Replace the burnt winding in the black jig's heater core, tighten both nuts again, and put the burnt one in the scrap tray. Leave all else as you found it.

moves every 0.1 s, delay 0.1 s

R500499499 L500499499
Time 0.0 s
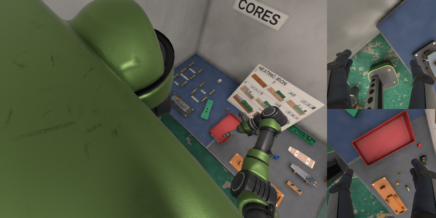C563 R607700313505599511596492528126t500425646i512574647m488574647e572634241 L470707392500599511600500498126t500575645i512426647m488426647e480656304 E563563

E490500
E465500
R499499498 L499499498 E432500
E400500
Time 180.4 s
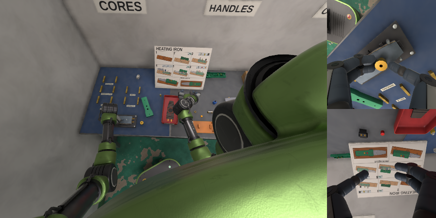C563 R542701384500557582400503498054t500464633i512535634m488535634e547655256 L417726345504600496425505566026t500523630i512479630m488480630e441651252 E472563

L499498500500429501500
L500499499500429501500
L500498499500429501500
L500498498500429501500
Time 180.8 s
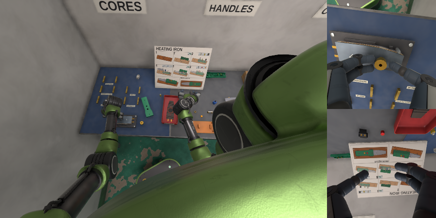C563 R542701384500557582400503498054t500464633i512535634m488535634e547655255 L417726345506600501401506491028t500523630i512478630m488478630e441646263 E472563

L500498498499429500500
L500499498499429500500
L500499498499429500500
L500498498499429500500
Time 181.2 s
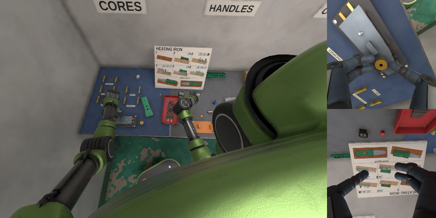C563 R542701384500557582400503498054t500464633i512535634m488535634e547655255 L418726345503600505440506420028t500523630i512478630m488478630e437637277 E472563

L500498498499429500500
L500498498499429499500
L501498497500429499500
L500498498500429499500
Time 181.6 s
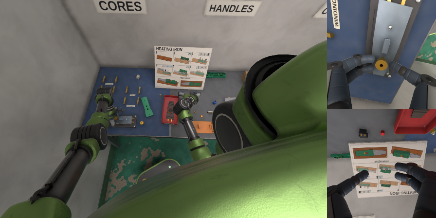C563 R542701384500557582400503498054t500464633i512535634m488535634e547655255 L418726345499600505518505402028t500523630i512478630m488478630e431629284 E472563

L501499498500429499500
L501499499500429499500
L501499499500429499500
L501499499500429499500
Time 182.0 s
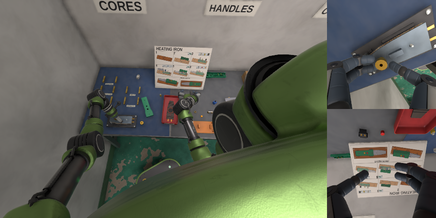C563 R542700384500557582400503498054t500464633i512535634m488535634e547655255 L418726345496600503585505448028t500523630i512478630m488478630e428636276 E472563

L501499499500429499500
L501499499500429499500
L500499499501429500500
L500499499501429500500
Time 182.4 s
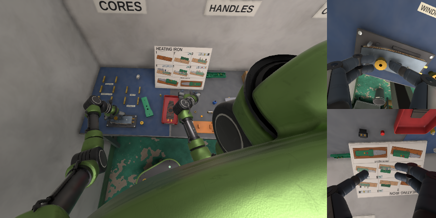C563 R542701384500557582400503498054t500464633i512535634m488535634e547655255 L418726345495600498596505528028t500523630i512478630m488478630e431645263 E472563

L500500499501429500500
L500500500501432500500
L500500500501436500500
L500499500502452500500
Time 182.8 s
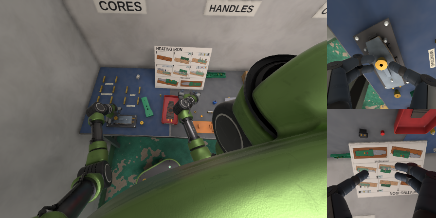C563 R542700384500557582400503498054t500464633i512535634m488535634e547655256 L418726345498600495544505590028t500523630i512478630m488478630e436651252 E472563

L501499500502472500500
L501499500501489500500
hold
hold
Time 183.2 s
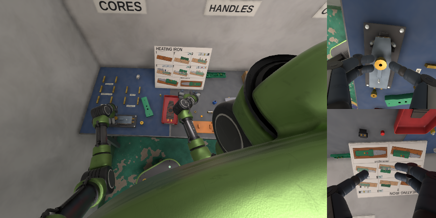C563 R542701384500557582400503498054t500464633i512535634m488535634e547655256 L418726346500600496503504600028t500523630i512478630m488478630e438652248 E472563

hold
Lt500495499i500504500m500505500
L500499498
L500499498500501500500t500495500i500504500m500505500
L500499498499502500500t500495500i500504500m500505500
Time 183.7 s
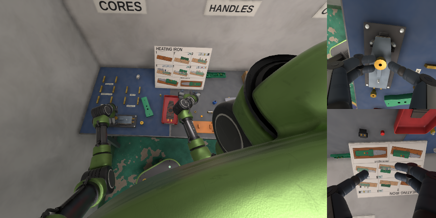C563 R542701384500557582400503498054t500464633i512535634m488535634e547655256 L418726346500600496503504600023t500520629i512481630m488481631e438652248 E472563

L500499498500504500500t500500501i500504500m500505500
L500499498500509500500t500501500i500505500m500502500
L500500497500523500500t500497498i500501499m500501499
L500500498500538500500t500493496i500502498m500502498
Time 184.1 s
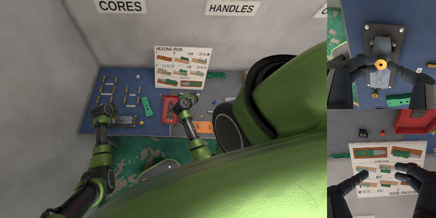C563 R542701384500557582400503498054t500464633i512535634m488535634e547655255 L418726345500600496507504600018t500519630i512484631m488485631e438652248 E472563

L500500499500553500500t500492496m500503498
L500499499500563500500i500501499m500502499
L500499499500569500500i500501500m500503499
L500499499500571499500i500502499
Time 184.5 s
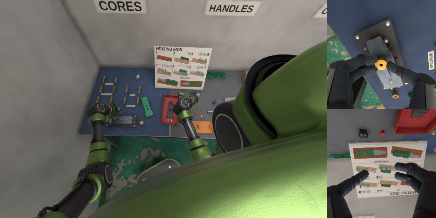C563 R542701384500557582400503498054t500464633i512535634m488535634e547655255 L418726345497600496557506582016t500518629i512485629m488485630e435650252 E472563

L500499499500571499500t500493497m500504498
L500499499500571498500
L500499499500571499500i500503499
L500498499499572499500
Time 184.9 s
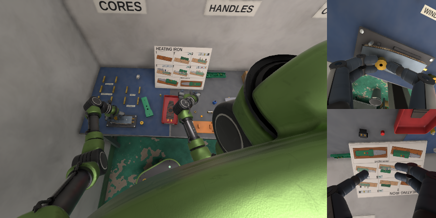C563 R542700384500557582400503498054t500464633i512535634m488535634e547655256 L418726345494600500599506513016t500517629i512484629m488485630e430644265 E472563

L500498499499572499500
L500498498499572499500
L500498498499571500500
L500498498499571500500
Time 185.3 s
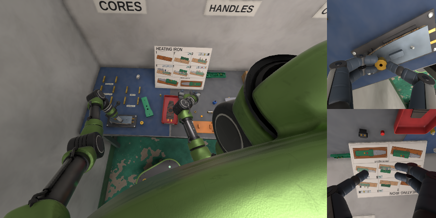C563 R542701384500557582400503498054t500464633i512535634m488535634e547655255 L418726345496600504576505436016t500517629i512484630m488485630e428634279 E472563

L500498498499571501500
L500499498499572501500
L500499499499572501500
L500499499499572501500
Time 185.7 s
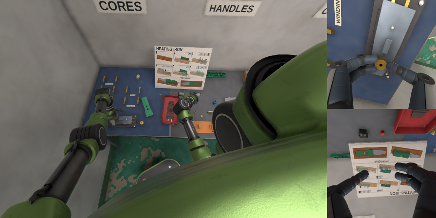C563 R542701384500557582400503498054t500464633i512535634m488535634e547655255 L418726345501600506504506400016t500517629i512484630m488485630e432630284 E472563

L500499499499572501500
L500499499500572502500
L500499499500571502500
L500499499501571502500
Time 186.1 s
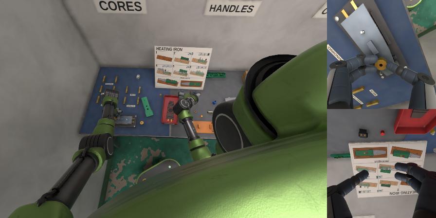C563 R542701384500557582400503498054t500464633i512535634m488535634e547655255 L418726345505600503429506430016t500517629i512484630m488485630e438638276 E472563

L500499499501572501500
L500499499501572501500
L500499499501572501500
L500499499501571502500
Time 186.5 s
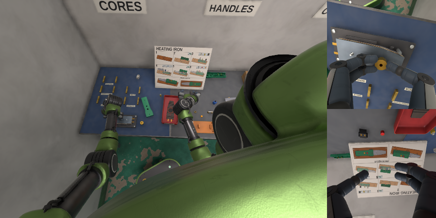C563 R542701384500557582400503498054t500464633i512535634m488535634e547655255 L418726345506600499400506506015t500517629i512485630m488485630e441647262 E472563

L501499498502569501500
L501499498502565501500
L500499499502549501500
L500499499502528501500
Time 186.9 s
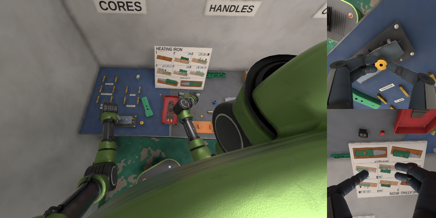C563 R542701384500557582400503498054t500464633i512535634m488535634e547655255 L418726345504600495435506576015t500517629i512485630m488485630e441651251 E472563

hold
hold
hold
L500499499501500500500
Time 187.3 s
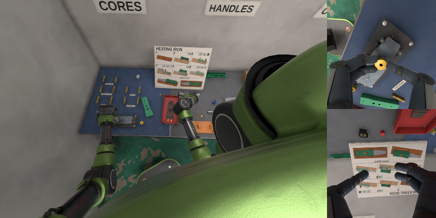C563 R542701384500557582400503498054t500464633i512535634m488535634e547655255 L417726345502600495456505589016t500517629i512485630m488485630e440652249 E472563

Lt500496498i500502499m500503498
Lt500499500i500501500m500501500
L500499499500498500500t500501500i500499500m500499500
L500499499500495500500t500503500i500497500m500497500
L500499500500488500500t500504500i500496500m500496500
L500499499500475500500t500504500i500496500m500496500
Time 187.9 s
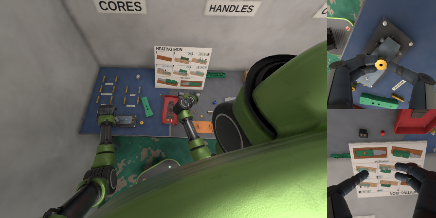C563 R542701384500557582400503498054t500464633i512535634m488535634e547655255 L417726345502600496454505589018t500519630i512484630m488484630e440652249 E472563

L500499499500459500500i500497500m500496500
L499499499500445500500i500497500
L499499500500435501500
L498499500500431501500
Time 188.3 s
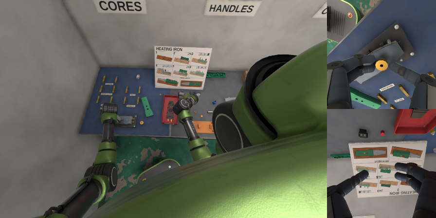C563 R542701384500557582400503498054t500464633i512535634m488535634e547655256 L418726345504600496423506563026t500523630i512480630m488479630e441651252 E472563

L499498500500429501500
L499498499500429501500
L500498498500429501500
L500499498499429501500
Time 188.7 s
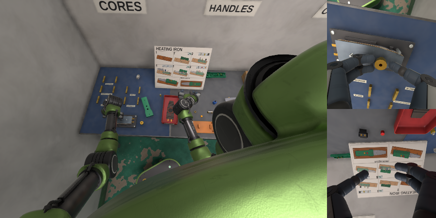C563 R542701384500557582400503498054t500464633i512535634m488535634e547655255 L417726345506600501401506487028t500523630i512478630m488479630e441646264 E472563

L500499498499429501500
L500498498499429500500
L500498498499429500500i500500501
L500498498500429500500
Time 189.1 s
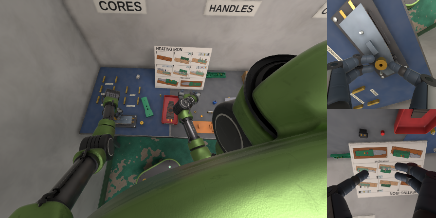C563 R542701384500557582400503498054t500464633i512535634m488535634e547655255 L418726345503600504443505418028t500523630i512478630m488479630e437636278 E472563

L500498498500429500500
L500498497500429500500
L501498498499429499500
L501499498500429499500
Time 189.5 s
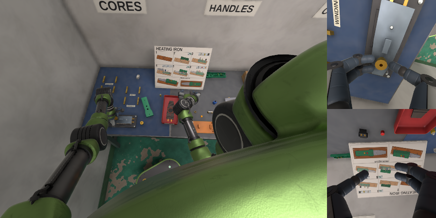C563 R542701384500557582400503498054t500464633i512535634m488535634e547655255 L418726345498600505523505403028t500523630i512478631m488479630e431630284 E472563

L501499499500429499500
L501499498500429499500
L501499499500429499500
L501499499500429499500
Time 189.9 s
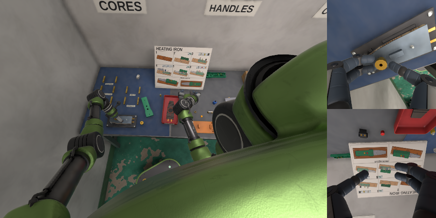C563 R542701384500557582400503498054t500464633i512535634m488535634e547655255 L418726345495600502587505451028t500523630i512478631m488479630e428636276 E472563

L501499499500429499500
L500499499501429500500
L500499499501429500500
L500499499501429500500
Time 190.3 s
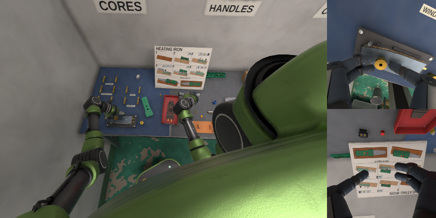C563 R542701384500557582400503498054t500464633i512535634m488535634e547655255 L418726345495600498595505532028t500523630i512478631m488479630e431645262 E472563

L500499500501430500500
L500500500501433500500
L500500500501438500500
L501499500502456500500
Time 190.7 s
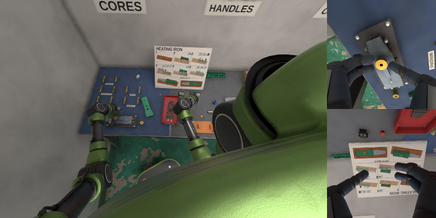C563 R542700384500557582400503498054t500464633i512535634m488535634e547655256 L417726345498600495541506591028t500523630i512478631m488479630e436651251 E472563

L501499500502476500500
hold
hold
hold
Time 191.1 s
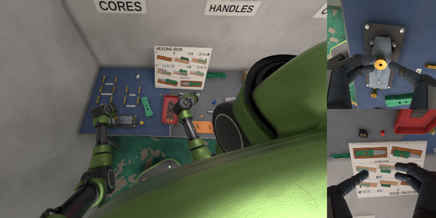C563 R542701384500557582400503498054t500464633i512535634m488535634e547655256 L417726346500600496503504600028t500523630i512478631m488479630e438652248 E472563

hold
Lt500495500i500505500m500505501
L501499499499501500500
Lt500495500i500506500m500505500
L500499499500502500500i500506500m500506500
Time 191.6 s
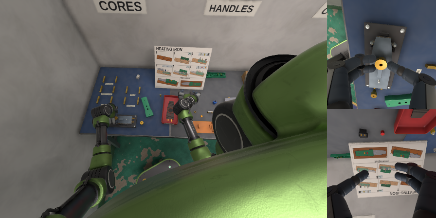C563 R542701384500557582400503498054t500464633i512535634m488535634e547655256 L418726346500600495503505600020t500519630i512482631m488482631e438652248 E472563

L500499498500504500500t500501500i500506500m500506500
L500499498500509500500t500497499i500502499m500502499
L500499498500523500500t500494496i500502497m500502497
L500500499500538500500t500491495i500503497m500503497
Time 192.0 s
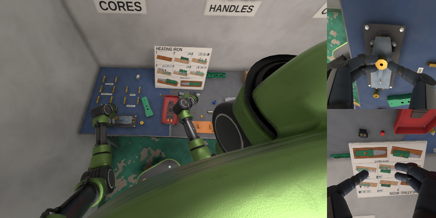C563 R542700384500557582400503498054t500464633i512535634m488535634e547655256 L418726345500600495510505599018t500520630i512485632m488485631e438652248 E472563

L500500499500553500500i500504497
L500499499500563500500
L500498499501569499500
L500498499500571499500
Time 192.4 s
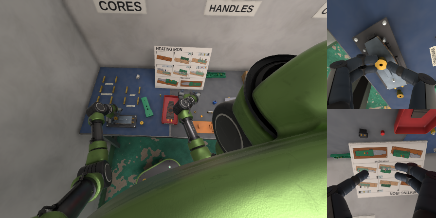C563 R542701384500557582400503498054t500464633i512535634m488535634e547655255 L418726345496600495565506576016t500518629i512484630m488485630e435650253 E472563

L500498499500571498500
L500498499500571499500
L500498499500571499500
L500498499499572499500
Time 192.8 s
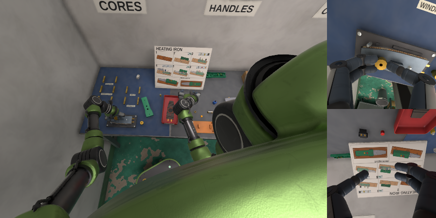C563 R542701384500557582400503498054t500464633i512535634m488535634e547655255 L418726345494600500600506503016t500518629i512484630m488485630e430644265 E472563

L500498499499572499500
L500498499499572499500
L500498498499571500500
L500498498499571500500
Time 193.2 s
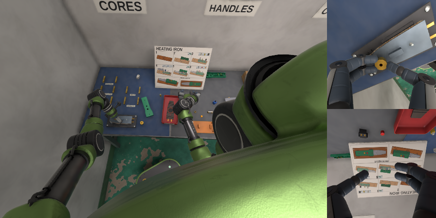C563 R542701384500557582400503498054t500464633i512535634m488535634e547655255 L418726345497600504569505428016t500518629i512484630m488485630e428634279 E472563

L500498498499571500500
L500498499499572501500
L500498499499572501500
L500498499499572501500
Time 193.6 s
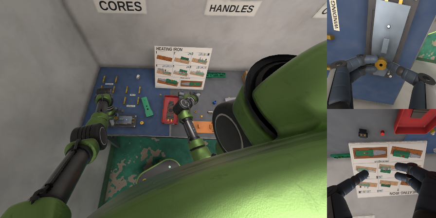C563 R542701384500557582400503498054t500464633i512535634m488535634e547655255 L418726345501600506494506400016t500518629i512484630m488485630e432630284 E472563

L500498499499572501500
L500498499500572502500
L500499499500572502500
L500499499500572502500
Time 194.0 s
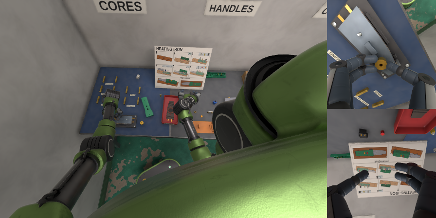C563 R542701384500557582400503498054t500464633i512535634m488535634e547655255 L418726345505600503422506438016t500518629i512484630m488485630e438638276 E472563

L500499499500571501500
L500499499501571501500
L501499499501572501500
L501499498501571501500
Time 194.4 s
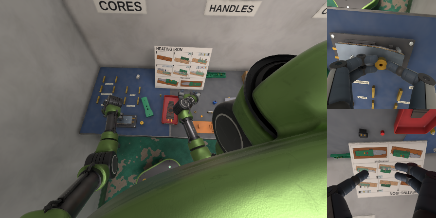C563 R542701384500557582400503498054t500464633i512535634m488535634e547655255 L418727345506600498401506516016t500518629i512484630m488485630e441647262 E472563

L501499498501569501500
L501499498502565501500
L500499499502549501500
L500499499502528501500
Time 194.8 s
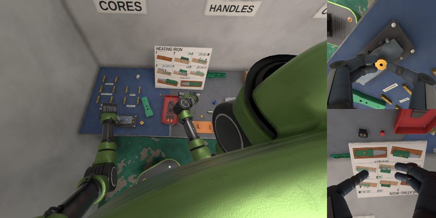C563 R542701384500557582400503498054t500464633i512535634m488535634e547655255 L418727345503600494442506581016t500518629i512484630m488485630e441651251 E472563

L500499499502511500500
Lt500493498
Lt500495498m500502499
hold
